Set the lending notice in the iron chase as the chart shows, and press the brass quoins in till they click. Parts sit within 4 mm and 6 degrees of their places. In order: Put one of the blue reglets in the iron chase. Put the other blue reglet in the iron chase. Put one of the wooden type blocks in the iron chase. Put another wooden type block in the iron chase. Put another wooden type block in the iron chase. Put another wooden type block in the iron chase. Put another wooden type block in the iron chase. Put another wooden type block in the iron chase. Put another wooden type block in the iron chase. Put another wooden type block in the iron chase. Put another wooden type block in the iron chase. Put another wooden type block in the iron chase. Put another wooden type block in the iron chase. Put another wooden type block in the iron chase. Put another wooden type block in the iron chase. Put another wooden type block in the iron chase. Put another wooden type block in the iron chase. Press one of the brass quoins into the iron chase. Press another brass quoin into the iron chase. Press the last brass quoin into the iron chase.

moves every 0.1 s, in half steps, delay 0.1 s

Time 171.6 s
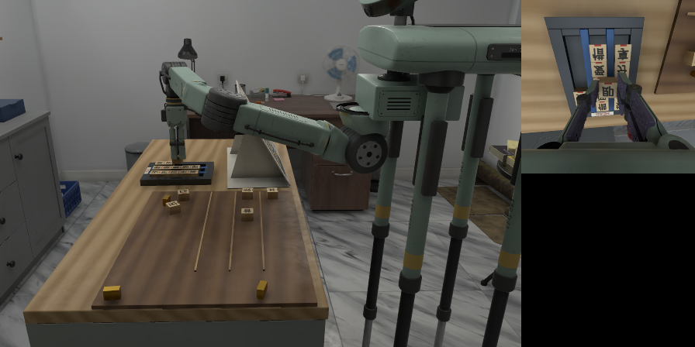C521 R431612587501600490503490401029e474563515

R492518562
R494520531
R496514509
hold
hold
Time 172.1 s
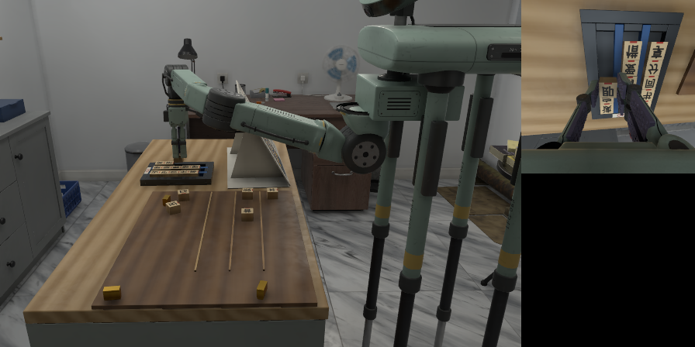C521 R430616596500599489504489401029e473565524

hold
R498514500500498500500
R498526500
R500524502
R499514504502500500500
R499512504508500500500
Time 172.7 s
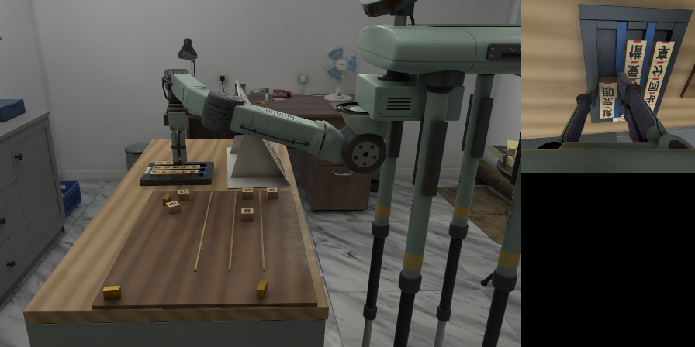C521 R430620596501599489505489401029e473567524

R498516498514500501500
R497516495516500501500
R497512495512500500510
R498506498506500499504
R498506500
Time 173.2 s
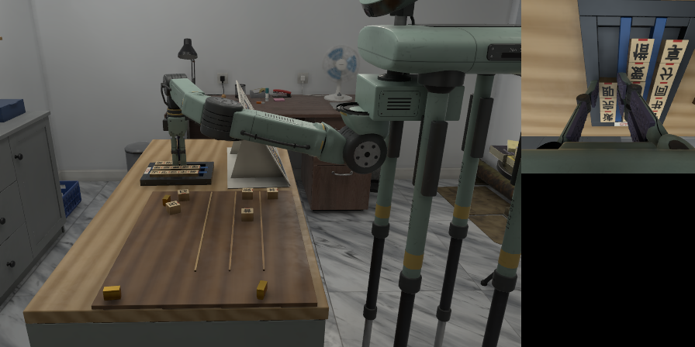C521 R429623596500600499505499400031e472570517

hold
hold
hold
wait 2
R500484500
R501468496500498500500
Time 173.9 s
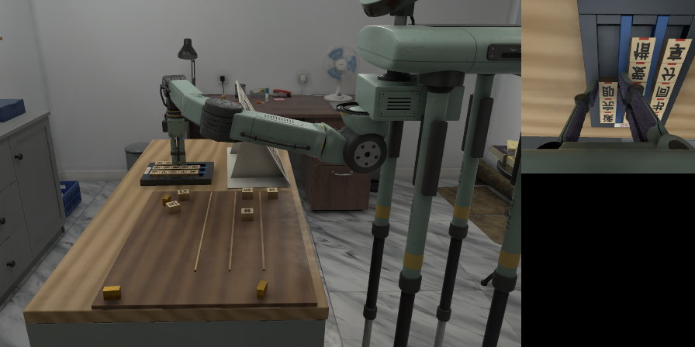C521 R429622596500600500505500400033e472570517

R506460481502488500500
R509464463500476500508
R509474455500468500500
R511486455500464500500
R509496455500462500500
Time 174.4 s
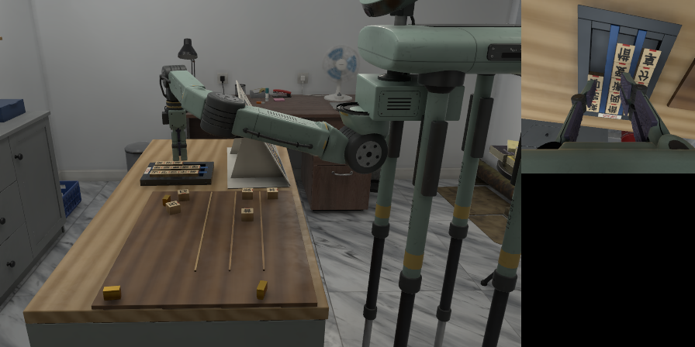C521 R431615588500600500526500403041e474565508

R509496455500462500500
R509498455500462498500
R511500455500462498500
R511500455498462500500
R511500455498462500500
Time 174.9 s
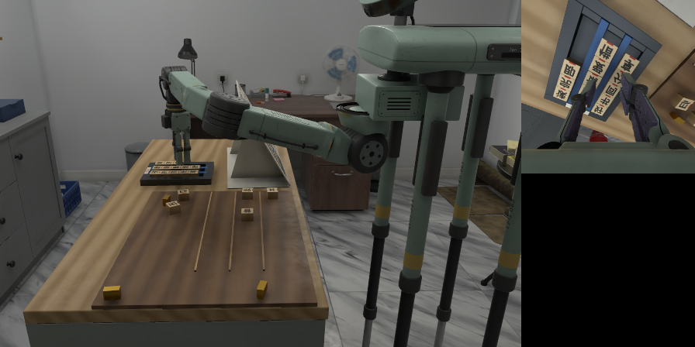C521 R434614576500600500557500418041e477562497

R509500455500462500500
R509500455500462498500
R511500453500462498500
R511500453500462500500e522484461
R509500455500462500500e524482462
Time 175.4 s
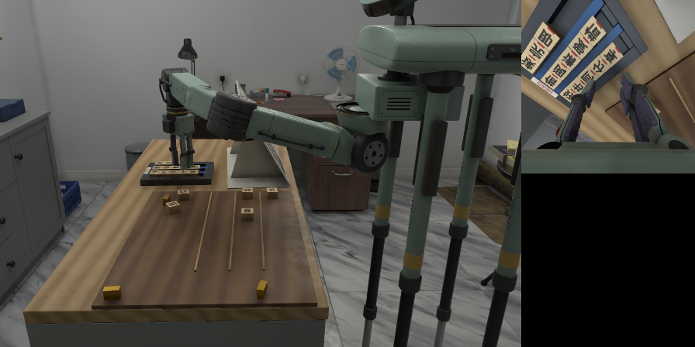C521 R436614564500600500582500442041e482560486

R508500457500462500500
R511500455500462498500
R511500453500462498500
R511500455500462500500
R511500455498462500500e521504465
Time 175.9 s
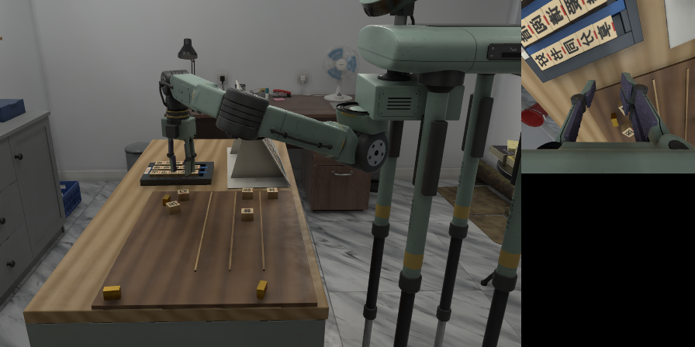C521 R439614551499600500597501477041e489557476

R509500455498462500500e515520464
R509502455500462500500e519516463
R509502455500462500500e525502466
R511502453500462500500
R511504451500464498500
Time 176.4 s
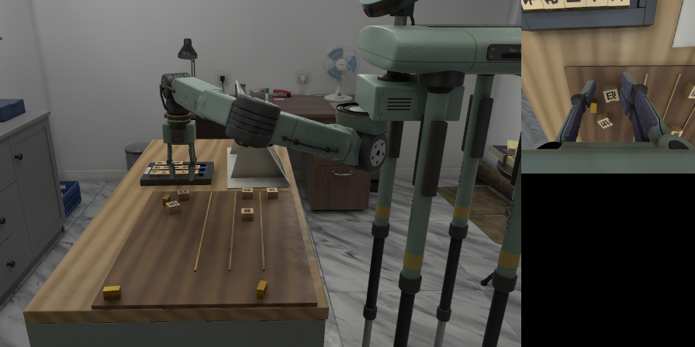C521 R441615540499600500600501508041e495559467

R512510449500468498500
R510516459500478500500
R507518475
R502512490
hold
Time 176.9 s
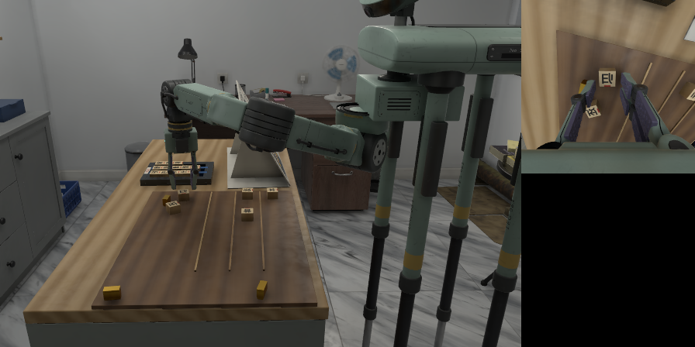C521 R443618532499600500597500524041e500559461

hold
hold
R500508498
R498518498
R498524500
R498520500500500500480
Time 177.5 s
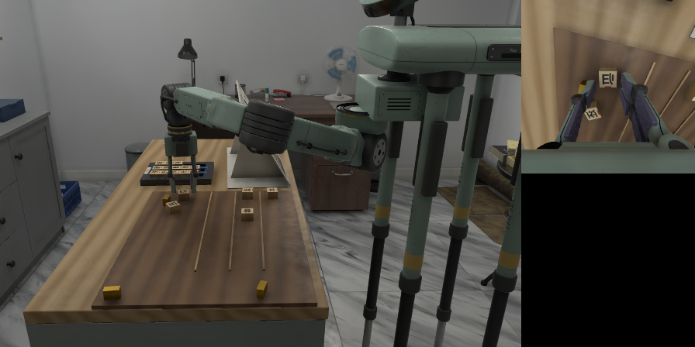C521 R443621531500600500597500524041e499560460

R500514500
R500506500
hold
hold
hold
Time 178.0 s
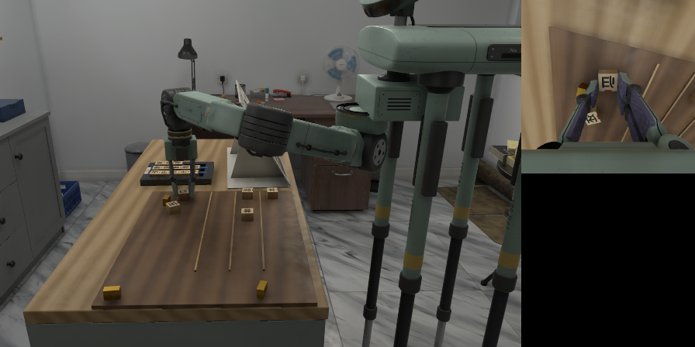C521 R443623532500600500597500523029e499561460

hold
R500484500
R500468502500496500500
R499454516500484500500
R498454534500474500490e480484529
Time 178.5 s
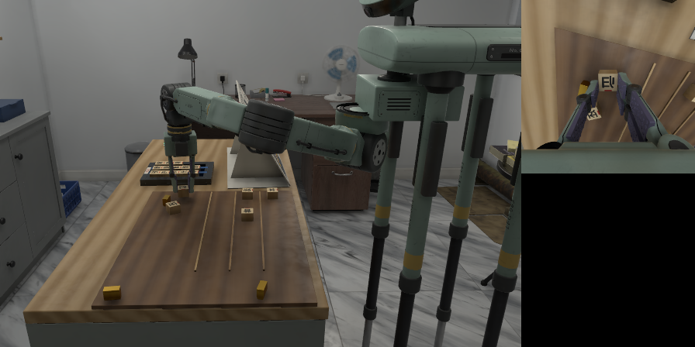C521 R443617533500600500596500528029e499558462

R495466550498466500500e469500533
R495482558498462502500e466498540
R494492562500460502500
R494496562499462504500e469498543
R496498562499460504500e463512546
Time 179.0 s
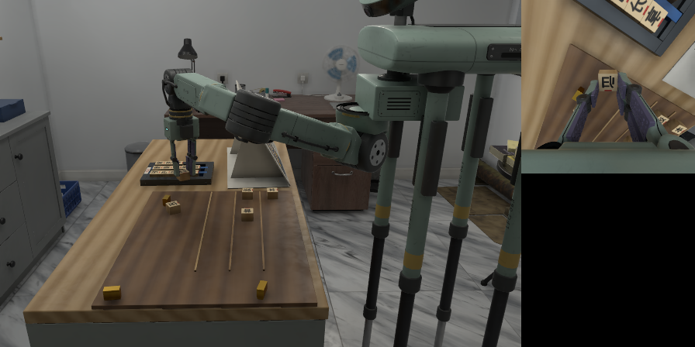C521 R442612547499600499582502558029e491557472

R494500562497460504500e467506547
R494500562498462502500
R496500562498462502500
R497500560499462504500
R494500562497460504500
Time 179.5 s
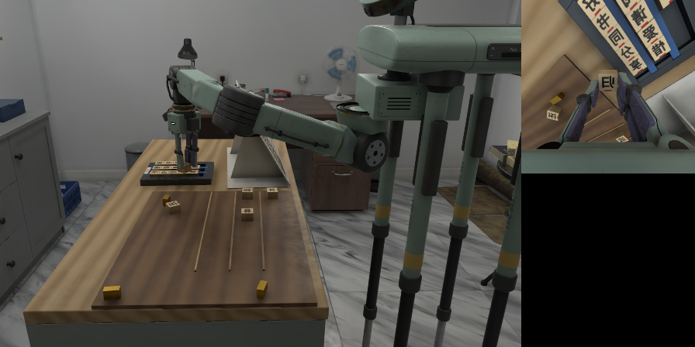C521 R440612563497600496556505582029e484556486

R494500562498460502500
R494500562498460502500e476506561
R494498562497462504500e474520560
R496500562498462502500e478516563
R496502562498462502500e483504566
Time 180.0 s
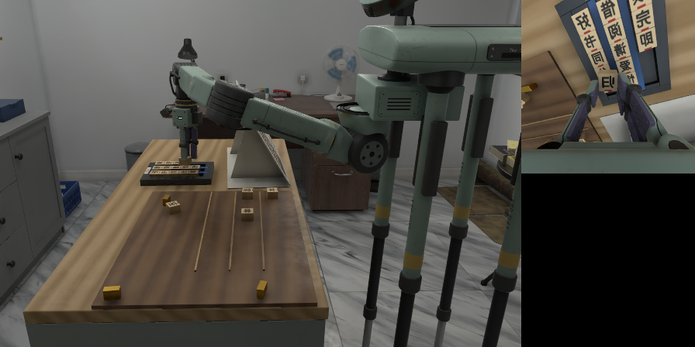C521 R439612579498600492524508597029e478557502

R494502562498462502500
R496506564498464502500
R496512566498468502500
R497518548498482502500
R497520526
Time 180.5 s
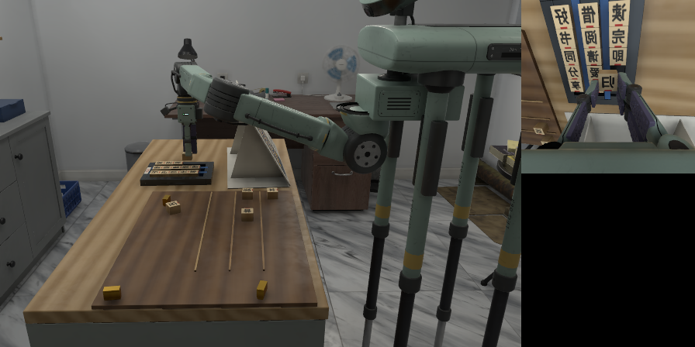C521 R438614595500599489496511599029e475558520

R498514510
hold
hold
hold
R500512500
R498524500
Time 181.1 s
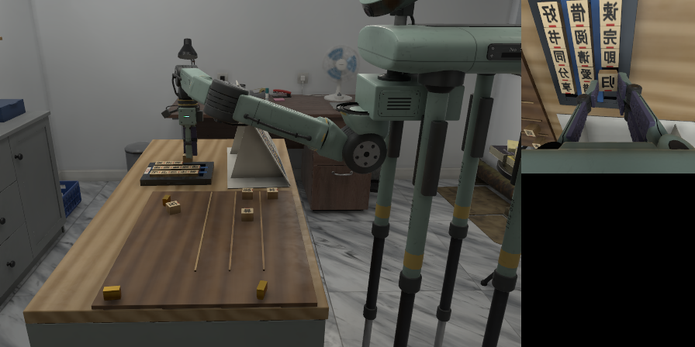C521 R438616596500599489496511599029e475559521

R498524502
R499514506502500500500
R499510504508500500500
R498512498512500500500
R497514495516500501500
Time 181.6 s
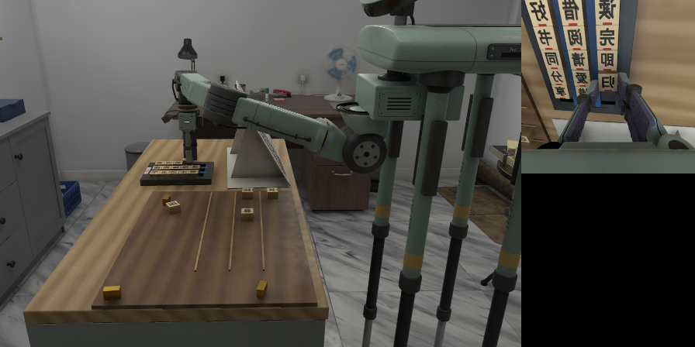C521 R437621597500600493496507600029e474562518

R497512495512500500510
R496508497508500500504
R498504500
hold
hold
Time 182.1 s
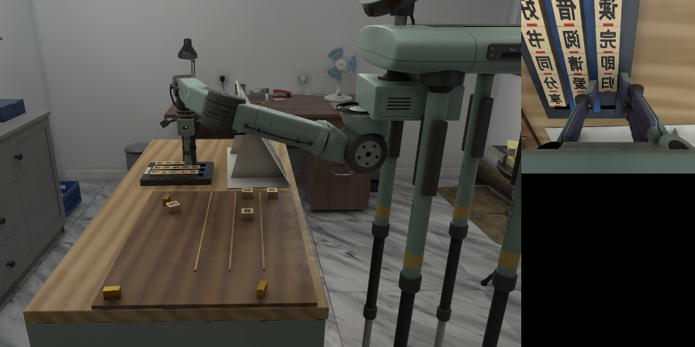C521 R437623596500600500496500600033e474564514

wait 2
R500484500
R501466494
R503456462500494500500
R504460425500486500509
R503474397500482500500
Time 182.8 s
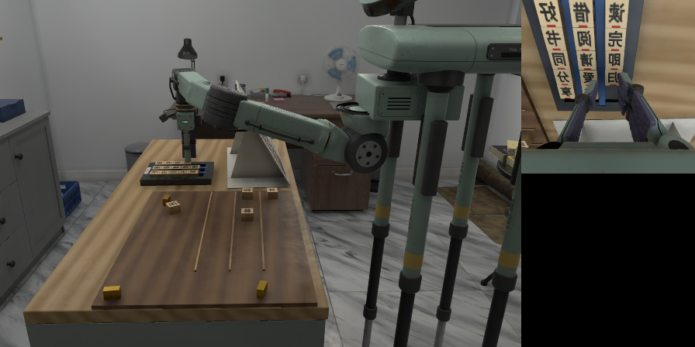C521 R437616589499600500491500600034e476559507

R506488385500480500500
R508498385498478498500
R506500381498476498500
R506500383500478498500
R506500383500478500500
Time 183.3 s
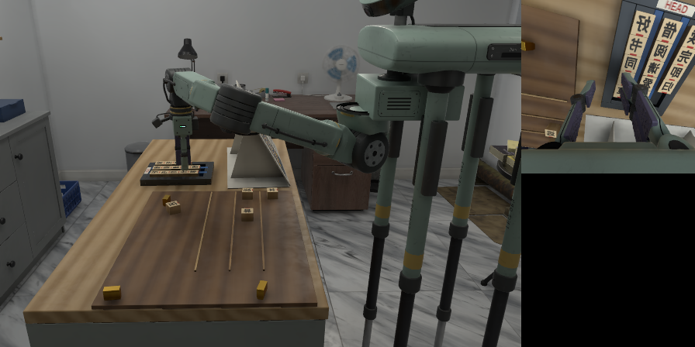C521 R439614559499600501472499596042e486556481

R506502383498478500500
R506502381498478498500
R506500383498478498500e557506427
R506502383498478498500
R506506391498480500500
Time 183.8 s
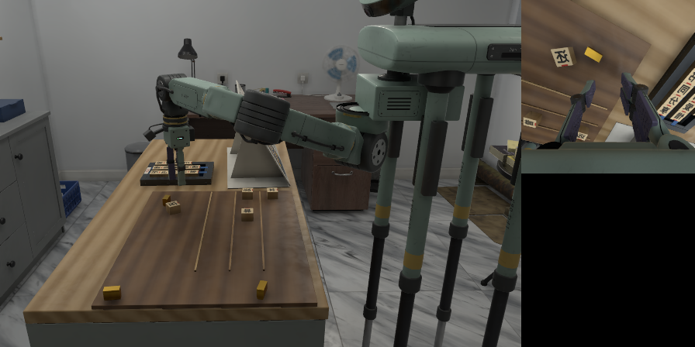C521 R440614529500600500454500589042e501556461

R506510405500486500500
R504516434500492500500
R502518466
R500514488
hold
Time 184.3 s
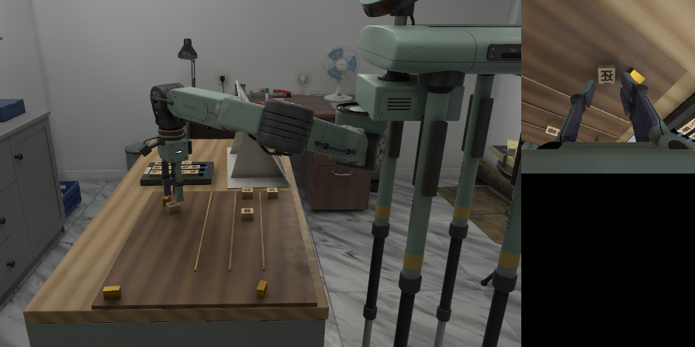C521 R441618514500600500448500585042e509558453

R500500500
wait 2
R500510500500498500500
R498518498
R498522498
R498520500500500500479
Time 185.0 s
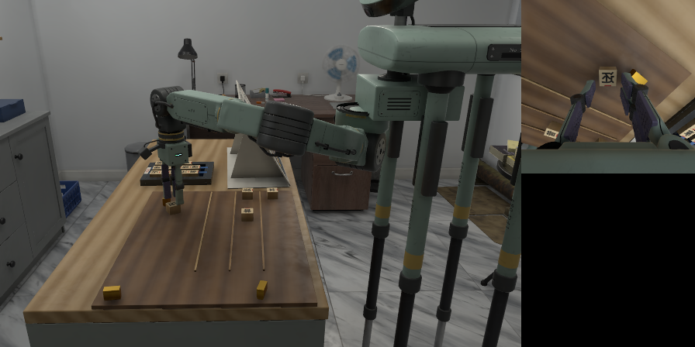C521 R441620514500600500447500585042e508560453

R500514500
hold
R500502500
hold
hold
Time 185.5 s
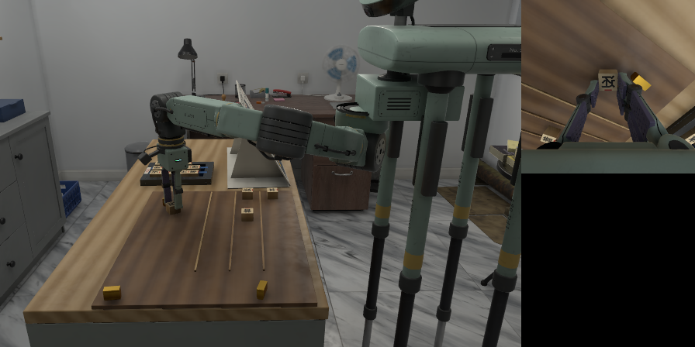C521 R441623514500600500447500585029e508560453

hold
hold
R500486500
R499470504500502500500
R501452525500506500500
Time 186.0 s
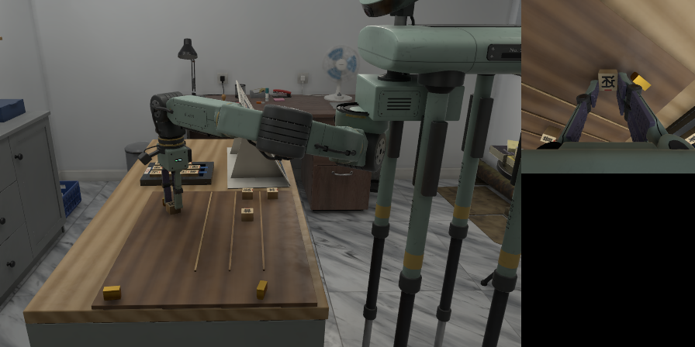C521 R441621514500600500447500585029e508559453

R502448551500512500500
R504462578498516500500e460486541
R506480599496518497500e437514551
R506494607496518497500e432520558
R504500607496520499500e439508566
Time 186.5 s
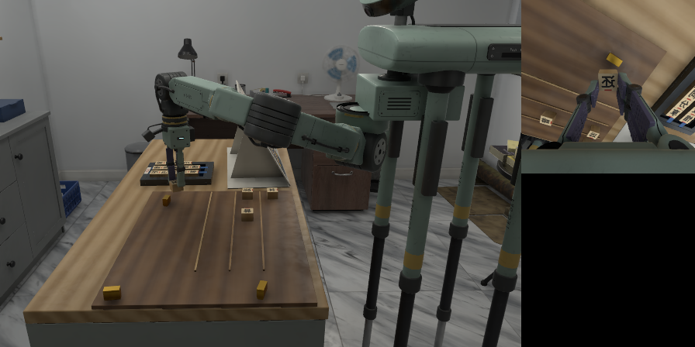C521 R442612531501600498458502591029e497558464

R506500607496520499500
R506500609496520499500
R504500607498518500500
R506500609498520500500
R506500609498520500500
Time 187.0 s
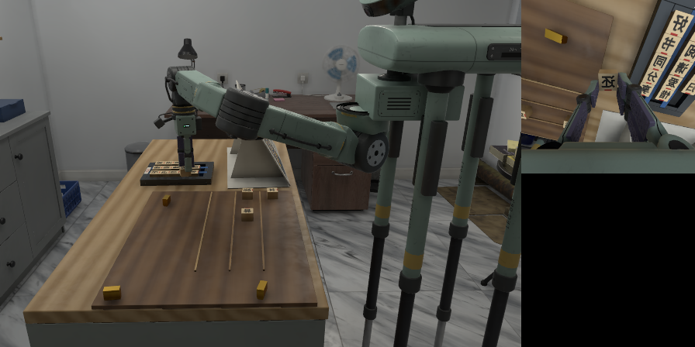C521 R443612559502600495474506597029e484557485

R506500607496520499500
R504500607496520499500
R505502605498518502500
R504508596498514502500
R505512582498512502500
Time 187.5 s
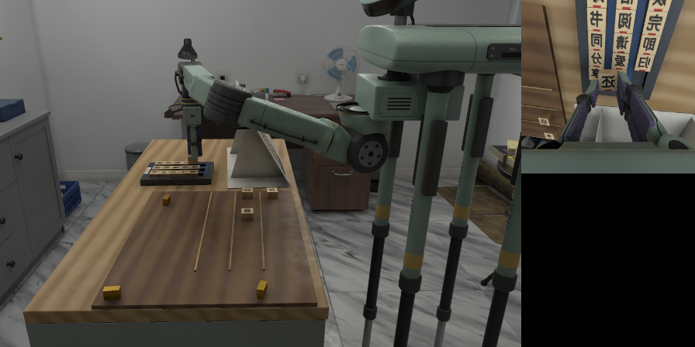C521 R445612587501600491492509599029e476558511

R502518553
R501520527
R500514508
hold
hold
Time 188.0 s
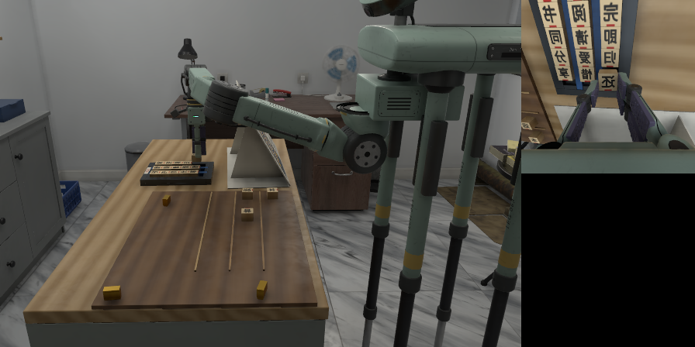C521 R445616597500599490495510599029e475559518

hold
R498512498
R500524500
R499524504
R499514506
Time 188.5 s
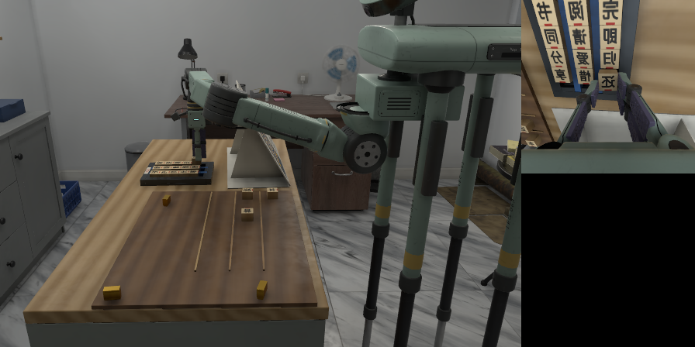C521 R445619597500599490495510599029e475561518

R500512502506500499500
R498514498514500501500
R497514495516500501500
R497510495512500500510
R496508497506500499504
